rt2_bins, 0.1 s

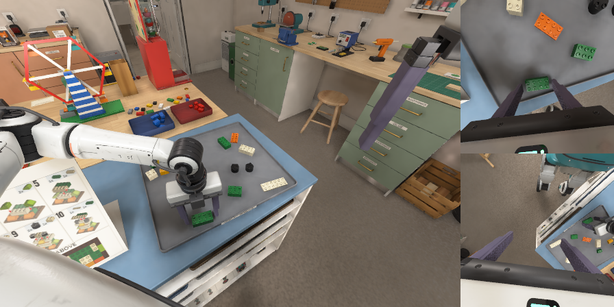R 410 -162 1188, 0 0 -100, 0 100 0, 128. L 361 199 839, 0 0 -100, 60 -80 1, 77. Base. Head 20 45. Camera 146 28 1366, 66 24 -71, 34 -94 0

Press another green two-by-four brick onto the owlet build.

0 128 128 128 128 128 128 0 129 128 125 128 128 128 101 128 128 128 128 128
